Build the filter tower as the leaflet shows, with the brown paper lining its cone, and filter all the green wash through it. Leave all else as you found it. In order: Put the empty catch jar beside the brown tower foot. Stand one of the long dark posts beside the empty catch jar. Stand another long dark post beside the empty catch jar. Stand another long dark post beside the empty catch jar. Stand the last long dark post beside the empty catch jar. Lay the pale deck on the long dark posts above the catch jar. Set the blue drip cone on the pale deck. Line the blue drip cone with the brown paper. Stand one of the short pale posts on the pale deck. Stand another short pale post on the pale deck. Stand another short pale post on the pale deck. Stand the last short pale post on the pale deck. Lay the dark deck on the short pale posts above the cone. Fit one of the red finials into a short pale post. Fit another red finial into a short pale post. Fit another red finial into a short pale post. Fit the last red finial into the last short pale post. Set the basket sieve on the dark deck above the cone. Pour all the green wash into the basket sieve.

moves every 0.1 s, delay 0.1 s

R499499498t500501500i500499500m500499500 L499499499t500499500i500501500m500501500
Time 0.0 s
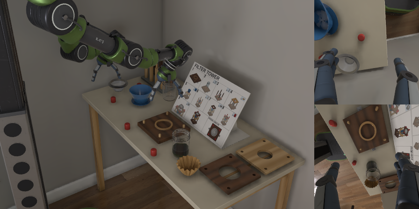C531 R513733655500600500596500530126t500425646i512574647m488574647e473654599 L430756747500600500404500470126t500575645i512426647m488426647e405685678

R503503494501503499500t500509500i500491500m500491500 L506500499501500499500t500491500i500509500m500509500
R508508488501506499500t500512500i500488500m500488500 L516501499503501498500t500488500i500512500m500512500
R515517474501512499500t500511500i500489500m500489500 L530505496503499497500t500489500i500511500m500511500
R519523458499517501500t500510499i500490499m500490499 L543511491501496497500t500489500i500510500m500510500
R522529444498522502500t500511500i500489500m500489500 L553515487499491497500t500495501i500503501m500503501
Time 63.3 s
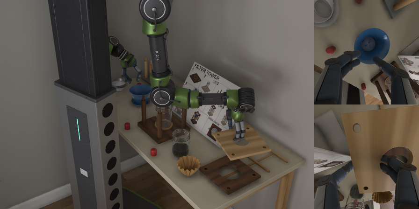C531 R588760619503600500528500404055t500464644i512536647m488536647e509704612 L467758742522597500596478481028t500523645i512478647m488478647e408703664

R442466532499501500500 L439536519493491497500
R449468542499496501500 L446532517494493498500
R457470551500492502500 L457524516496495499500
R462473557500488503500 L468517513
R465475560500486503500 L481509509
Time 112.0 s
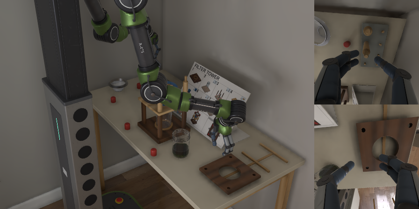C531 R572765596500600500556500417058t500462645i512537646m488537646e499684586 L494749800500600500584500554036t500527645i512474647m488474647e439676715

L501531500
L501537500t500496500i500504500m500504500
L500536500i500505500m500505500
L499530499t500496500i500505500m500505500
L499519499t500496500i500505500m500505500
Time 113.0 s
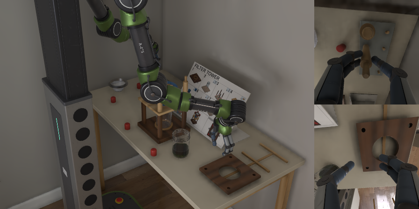C531 R572765596500600500556500417058t500462645i512537646m488537646e499684586 L494765800500600500584500554019t500519645i512483647m488483647e442672721

Lt500497499i500503499m500503499
L499498499t500491496i500506497m500506497
L499490499t500484494i500509496m500509496
L499479498t500484494i500510496m500510496
L499465493500502500500t500486495
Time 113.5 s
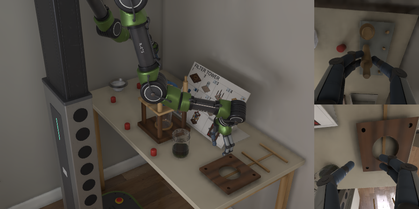C531 R572765596500600500556500417058t500462645i512537646m488537646e499684586 L494764800500600500585500553015t500518645i512485646m488485646e442673721

L499455484500506500500i500511496m500511496
L498450469500512500500
L496449455500518500500
L495453443500522500500
L495458437500525500500
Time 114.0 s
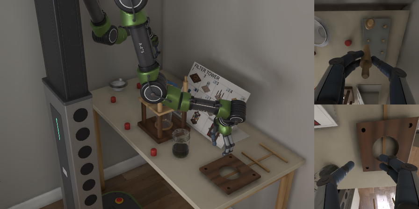C531 R572765596500600500556500417058t500462645i512537646m488537646e499684586 L494749793500600500589500545014t500517645i512485646m488485646e437679710

L495465433500526500500
L495470433500527501500
L495473432499527501500
L495474431499527501500
L495474430499527500500
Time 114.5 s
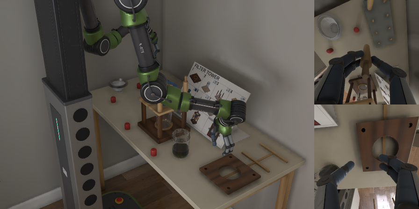C531 R572765596500600500556500417058t500462645i512537646m488537646e499684586 L492734767499600501600501510014t500517645i512485646m488485646e427685690

L494474430499527500500
L494473430499527500500
L494474430499527500500
L495474430499527500500
L495475430499527500500
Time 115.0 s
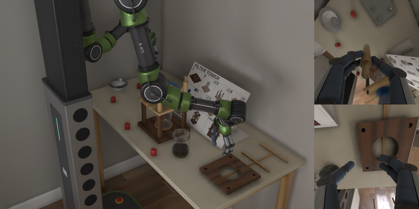C531 R572765596500600500556500417058t500462645i512537646m488537646e499684586 L490725743499600501598501478014t500517645i512485646m488485646e421686679

L495476431499527501500
L495476431499527501500
L495475431499527501500
L495475432499527500500
L495477433499527500500
